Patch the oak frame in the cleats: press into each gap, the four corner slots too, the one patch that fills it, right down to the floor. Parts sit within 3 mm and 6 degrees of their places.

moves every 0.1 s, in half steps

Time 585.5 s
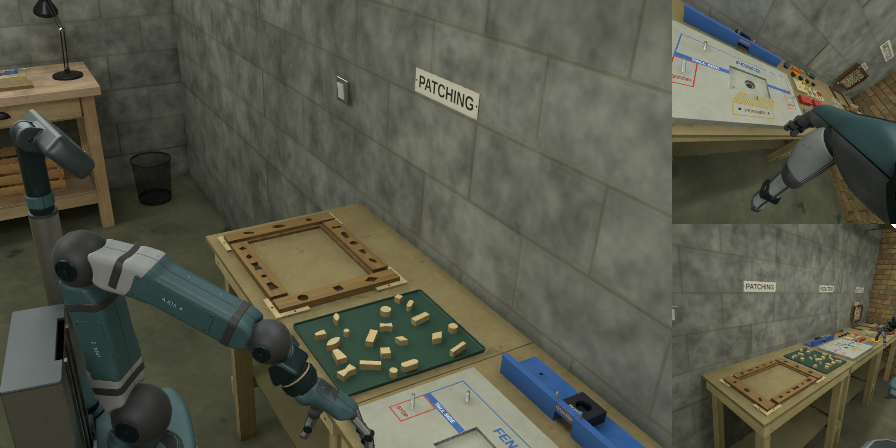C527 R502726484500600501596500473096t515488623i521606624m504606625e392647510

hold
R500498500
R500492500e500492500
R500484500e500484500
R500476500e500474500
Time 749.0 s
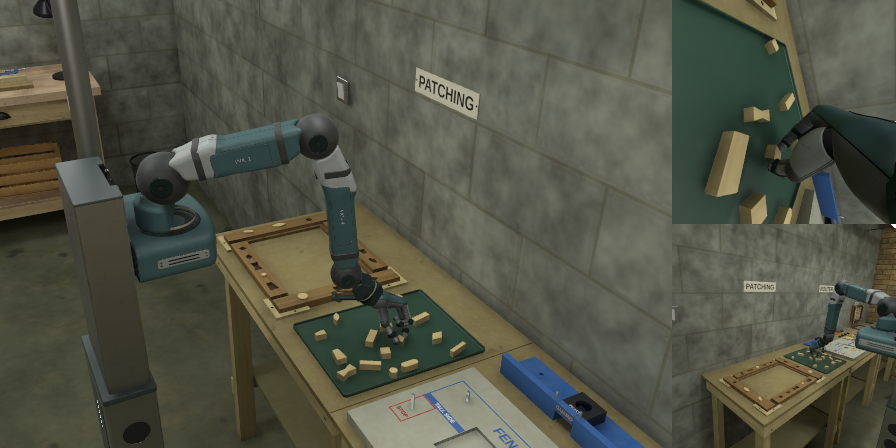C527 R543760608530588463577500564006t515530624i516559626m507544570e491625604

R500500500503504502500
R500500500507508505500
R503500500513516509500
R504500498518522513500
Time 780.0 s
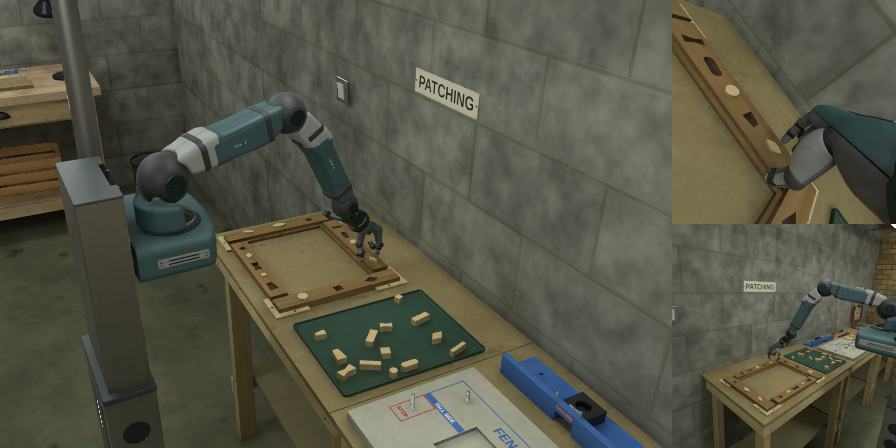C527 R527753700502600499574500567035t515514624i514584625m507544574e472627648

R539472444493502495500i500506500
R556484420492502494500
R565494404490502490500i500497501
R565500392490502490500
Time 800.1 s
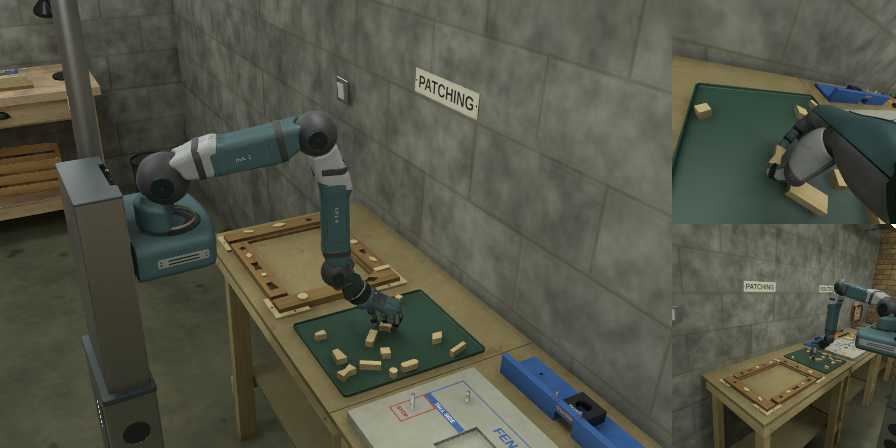C527 R535760621508594532597500475017t515524624i515567625m507544569e490625606

R498502496523524492500
R498502496523524492500
R496504495524522490500
R495504497524522487500
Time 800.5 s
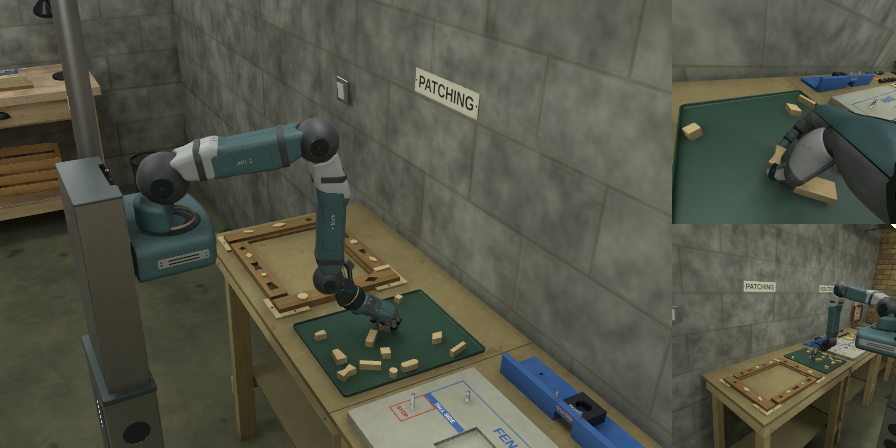C527 R535761621522586546590500457017t515524624i515567625m507544569e491629606

R495504497525520486500
R495506497526520484500
R495506497526518484500
R497504498523514484500
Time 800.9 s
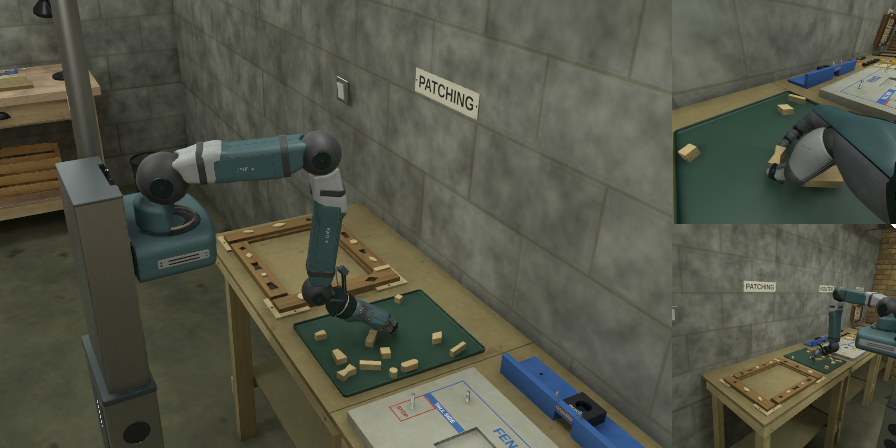C527 R534761620538574556583500444017t515524624i515567625m507544569e493636605

R498502499516510487500
R498502499510506492500
R500494500
R500484500
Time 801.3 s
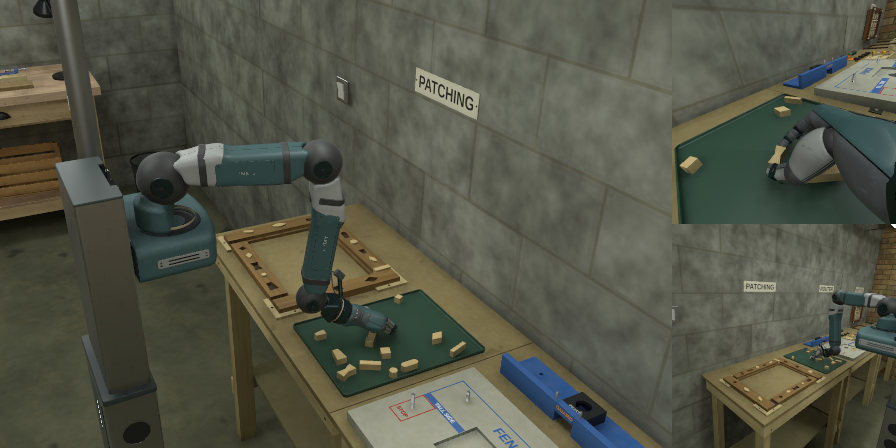C527 R534761620545566560580500440017t515524624i515567625m507544569e493640605

R500474500
R500472500
R500480500
hold
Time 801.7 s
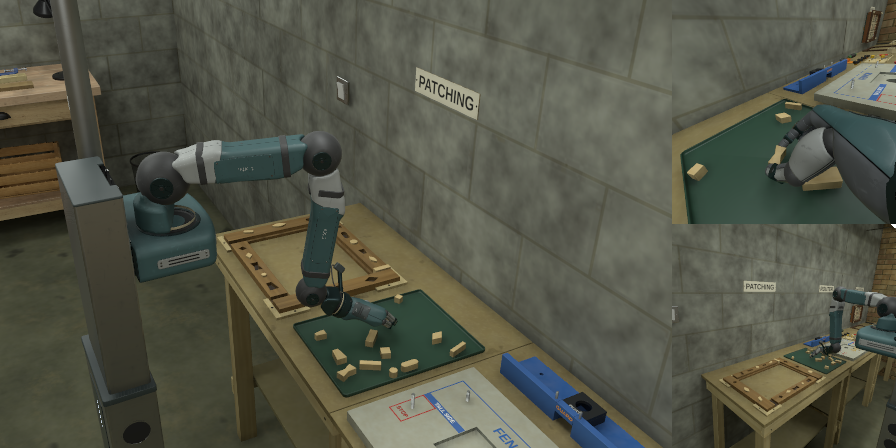C527 R534756620545566560580500440017t515524624i515567625m507544569e493635605

hold
hold
R504484512500498500500
R508470527500494500500
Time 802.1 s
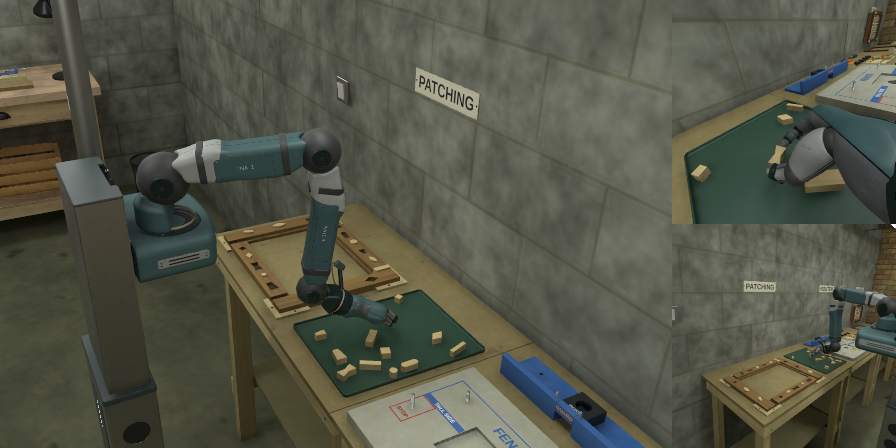C527 R535754622544566560581500441017t515524624i515567625m507544569e492634606

R514470554500488500500
R519482574499484502500
R522490591497480500500
R519496596497480500500
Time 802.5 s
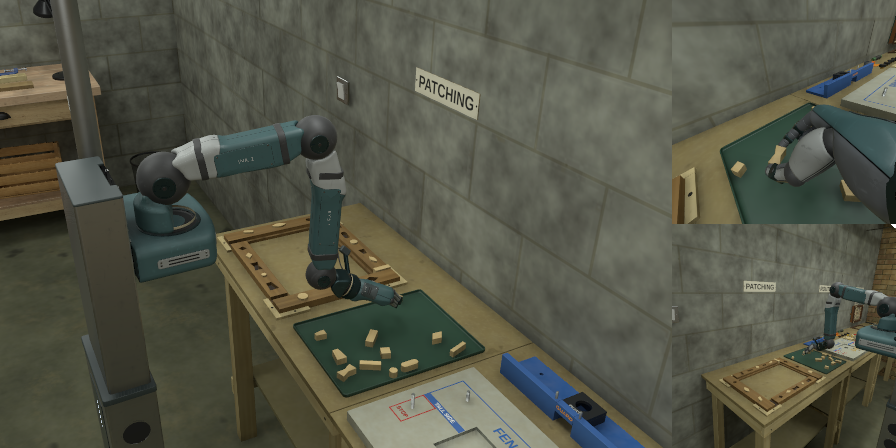C527 R538750637537567564587499451017t515524624i515567625m507544569e490629614

R512498601499478502500
R508498603498480503500
R506498607496478502500
R503500607497478500500
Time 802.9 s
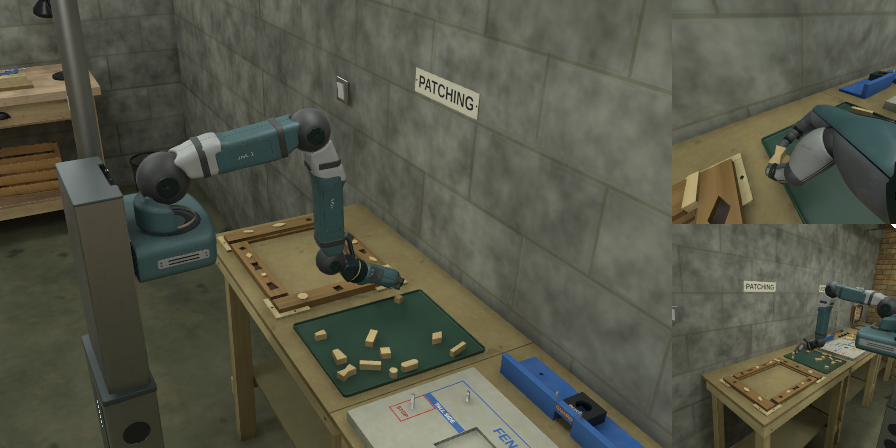C527 R540750659526569567593500464017t515524624i515567625m507544569e486629625

R498500608497480500500
R492500609499480502500
R488498608497480500500
R484498611497478500500
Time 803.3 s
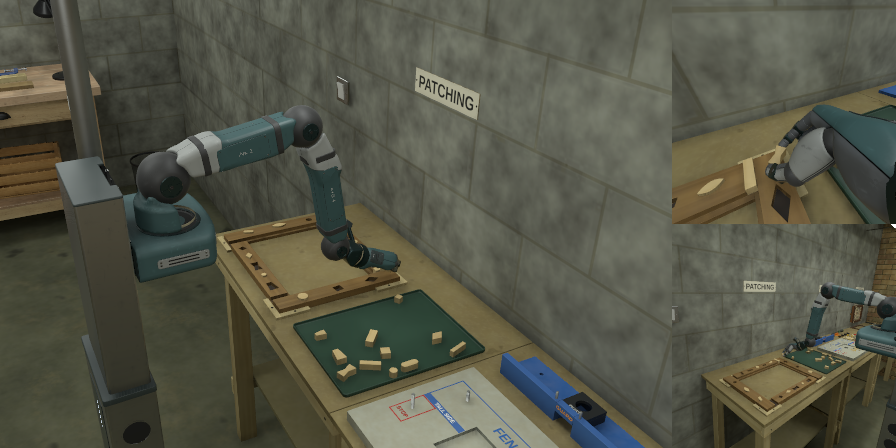C527 R538750681515571569598500478017t515524624i515567625m507544569e482630635

R478498612497478500500
R474498614497480500500
R470498613497480500500
R466500612497480500500
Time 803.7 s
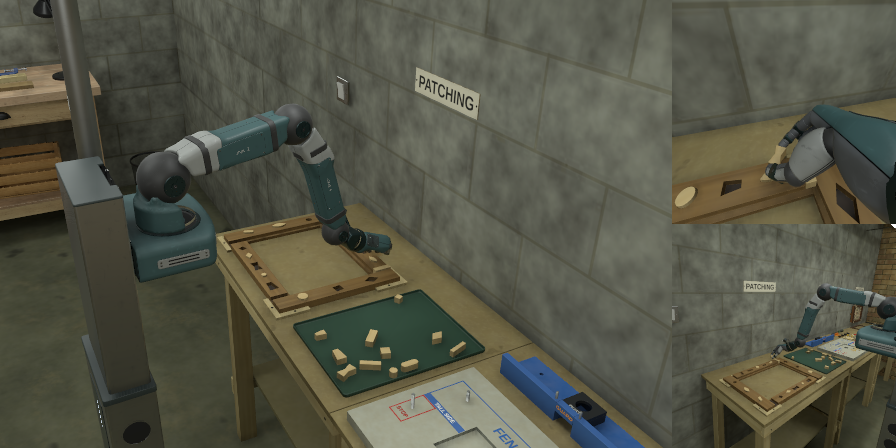C527 R532750704505572569600500493017t515524624i515567625m507544569e475633645

R459500611497480500500
R454498612498480499500
R449498611498480499500
R445500610497480500500
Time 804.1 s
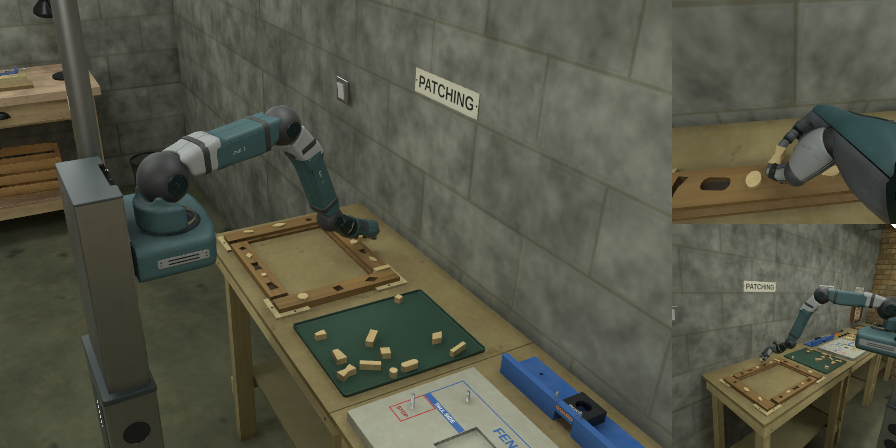C527 R524750724496573568600500506017t515524624i515567625m507544569e468636654

R441498610497480500500
R437498607498480499500
R439498599498480499500
R441500588498482499500
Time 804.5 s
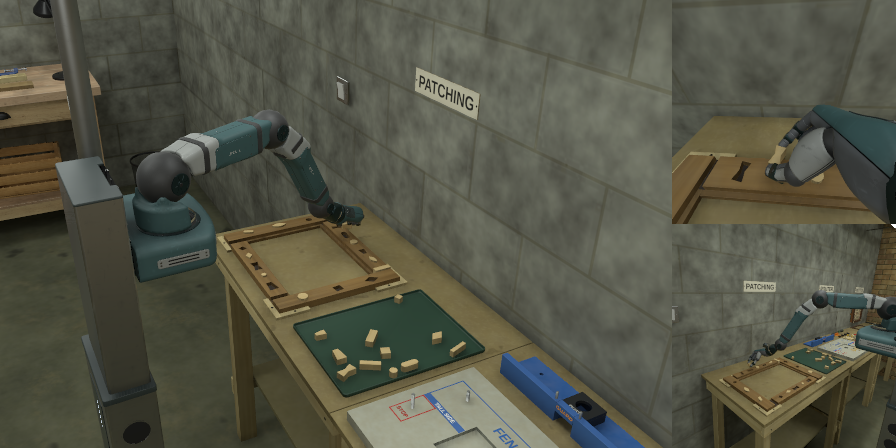C527 R510750748486575565598500522017t515524624i515567625m507544569e460642662

R456506560500488500500
R474514533500494500500
R489516512
R498512503
